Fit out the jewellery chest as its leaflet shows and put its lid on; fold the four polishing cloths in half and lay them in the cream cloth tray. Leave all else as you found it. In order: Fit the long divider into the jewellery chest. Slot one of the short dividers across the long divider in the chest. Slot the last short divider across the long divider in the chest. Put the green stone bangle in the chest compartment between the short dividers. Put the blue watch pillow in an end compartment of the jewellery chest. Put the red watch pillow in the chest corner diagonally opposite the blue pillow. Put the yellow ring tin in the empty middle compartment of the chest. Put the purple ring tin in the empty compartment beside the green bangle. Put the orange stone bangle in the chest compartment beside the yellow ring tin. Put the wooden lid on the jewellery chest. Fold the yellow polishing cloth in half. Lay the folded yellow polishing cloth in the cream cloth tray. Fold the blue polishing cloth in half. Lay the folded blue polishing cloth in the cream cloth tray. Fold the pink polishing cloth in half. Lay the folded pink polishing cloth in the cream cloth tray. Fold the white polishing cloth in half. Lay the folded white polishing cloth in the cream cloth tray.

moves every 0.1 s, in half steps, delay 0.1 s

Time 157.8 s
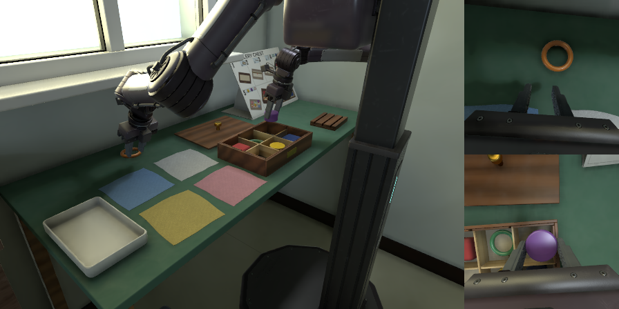C527 R538594519481597517565500576053e632534515 L421607468467590529565499576036e479529380

R499508492
hold
hold
R502512498
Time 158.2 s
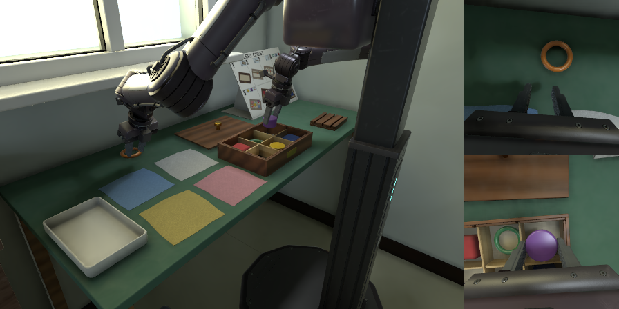C527 R537597516480597517565500576053e631532522 L421607469467590529565500576036e479529380

R500524498
R500530500
R502532500
R504532501
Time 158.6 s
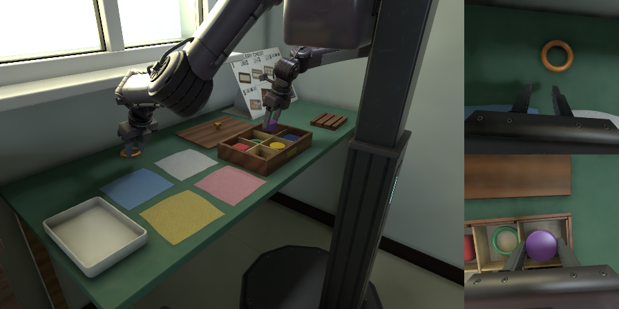C527 R537602515481597517565500576053e630530528 L421607469467590529565500576036e479529380

R504528501
R502524498
R500520498
R500516498
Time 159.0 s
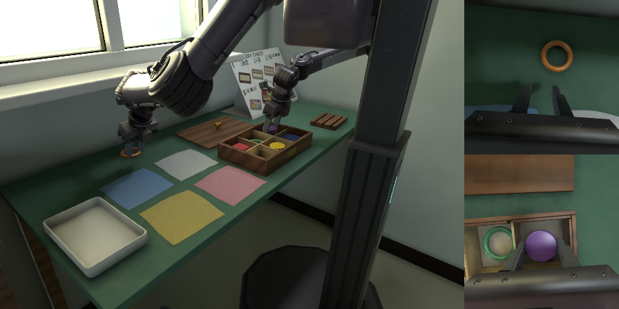C527 R537608515480597517565500576053e628528533 L421607469467590529565500576036e479529380

R502512498
R502508500
R502502500
hold
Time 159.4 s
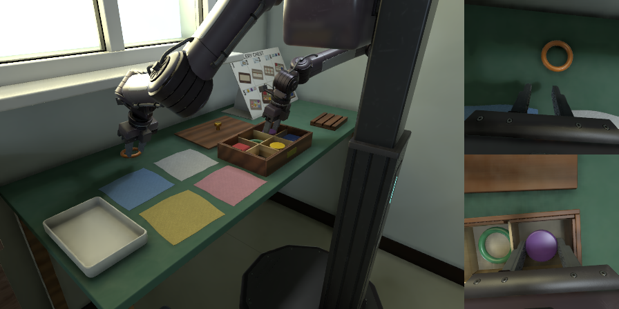C527 R537611515480597517565500576053e627528534 L421607469467590529565500576036e479529380

hold
R502500498500502500510
R502500498500502500505
hold
hold
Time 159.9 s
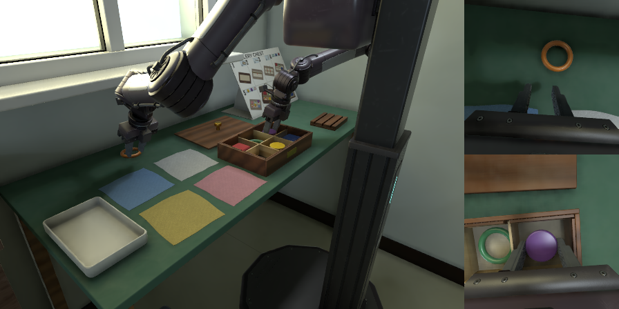C527 R537611515481597517565500576056e627528533 L421607469467590529565500576036e479529380

hold
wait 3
R500476498 L490506511
R500454498 L478512521
R502446500 L473514526
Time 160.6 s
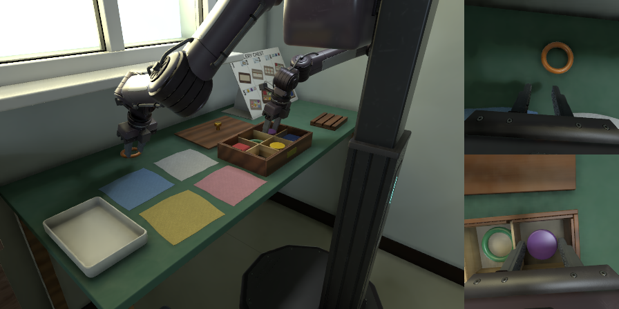C527 R537608515480597517565500576058e628528533 L420608470467590529565499576036e479530381

R498448502e508524451 L473514526
R474458510 L474512524
R450472520 L474510524
R439484524 L471508526
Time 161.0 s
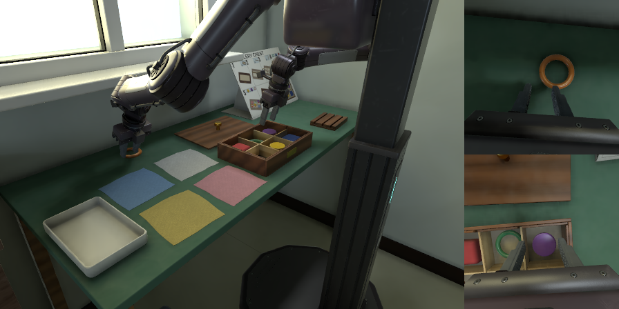C527 R533598517480597517565500576058e629534522 L413611476467590529565500576036e476531390

R436490522 L472506524
R434496521502502502500 L483506515
R432502521 L495506507500500502500
R434504521502502502500 L497504504
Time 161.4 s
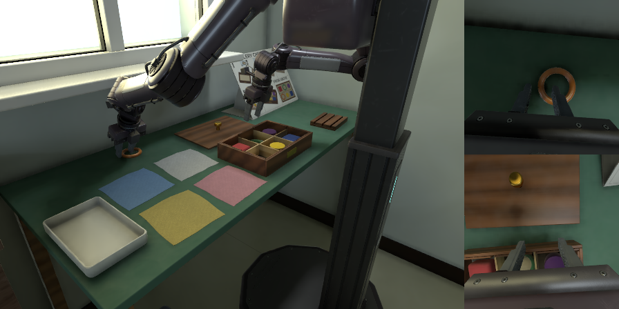C527 R518596522480596518566500575058e615545509 L408613480467590529565500576036e474530398

R434502521502502502497 L497504504
R432502521502502502500 L497506504
R432504521502502502500 L497506504
R434504521502502502500e431496535 L497506504
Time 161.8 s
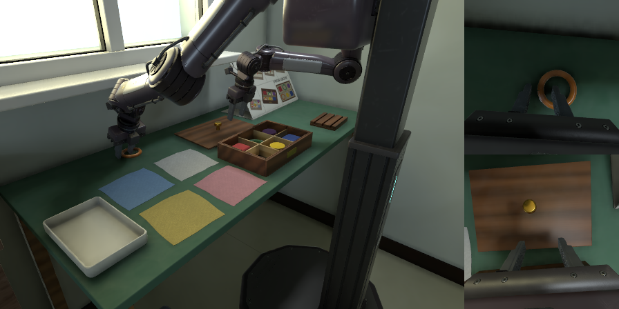C527 R502597527479596519567500574057e601547513 L407615481467590529565500576036e474530400

R440502520502502502500e438492532 L498504502
R464498512 L500502500
R490498500
R502498498
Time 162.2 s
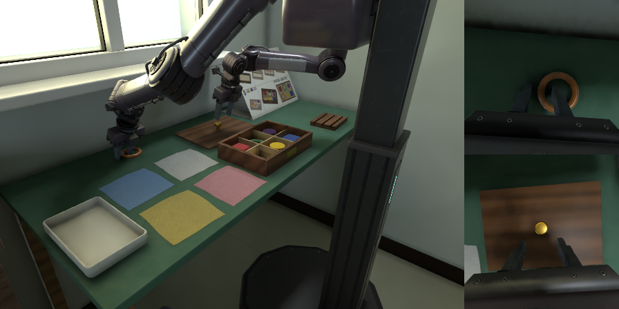C527 R491598530479596520568500573055e589546518 L406616482467590529565500576036e474530402

hold
hold
hold
R502500500 L502498502
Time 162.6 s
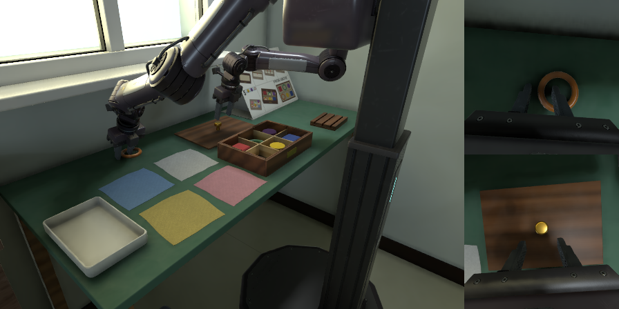C527 R492598530479596520568500574055e589546518 L407616482467590529565500576036e474530402

R504500501
L504496501
hold
hold
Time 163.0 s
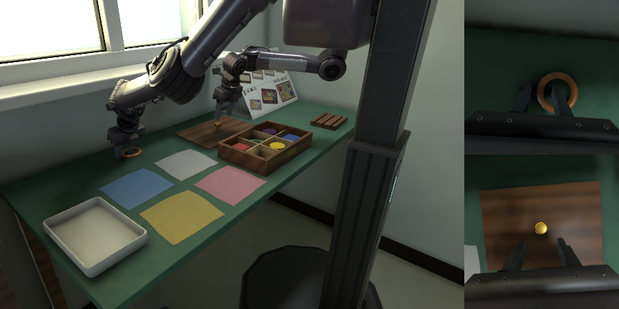C527 R492598531479596520568500573055e589546519 L407616482467590529565500576036e474530402

hold
L502498500500500500496
hold
L502498500500500500496
hold
L502498498500500500496
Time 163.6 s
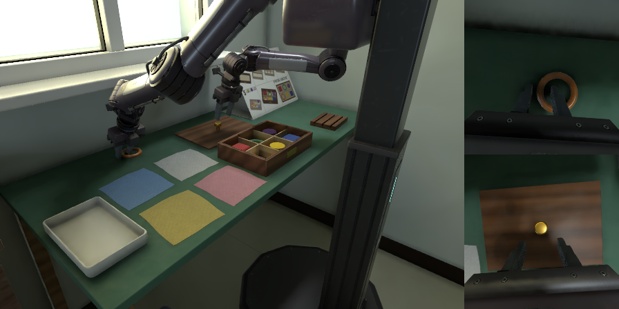C527 R492598531479596520568500574055e589546518 L407616482467590529565500576032e474530402

hold
L502498498500500500496
hold
L502498500500500500496
hold
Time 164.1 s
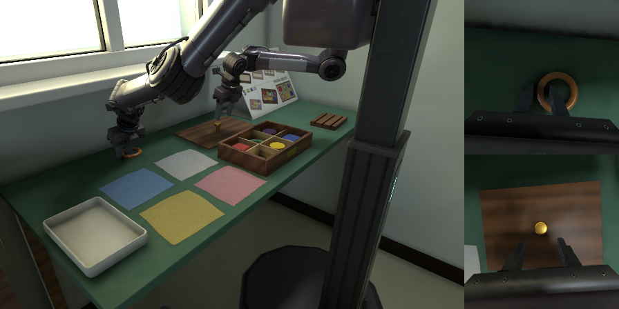C527 R492598530479596520568500574055e589546518 L407616482467590529565500576024e474530402

L502496500500500500496
hold
L502498498500500500496
hold
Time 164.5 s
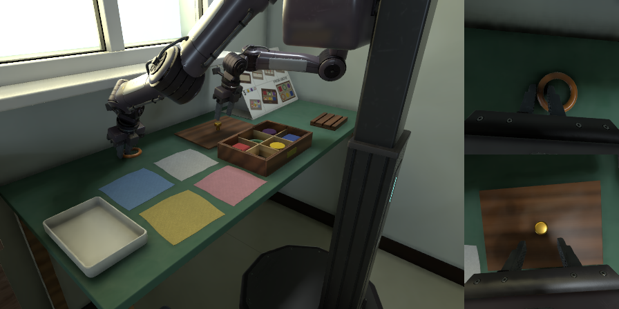C527 R492598530479596520568500574055e589546518 L406616482467590529565500576020e474530402

L504498499500500500496
hold
L502498500500500502496
hold
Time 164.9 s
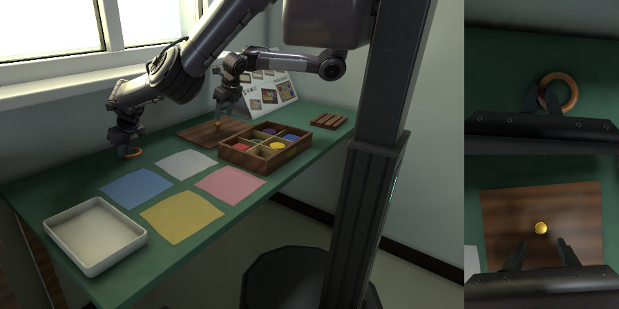C527 R492598530479596520568500574055e589546518 L407616482467590529565500576014e474530402

L502498500500500500496
hold
hold
L509486495
L518476489
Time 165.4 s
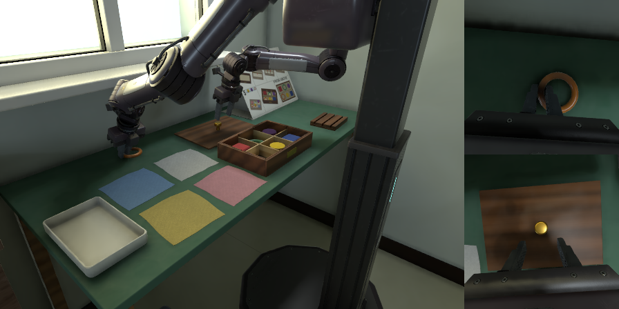C527 R492598530479596520568500574055e589546519 L407616482467590528565500576014e474530402

L542476481500500500505
L563480474e513504443
L574482472
L575484474500502500500
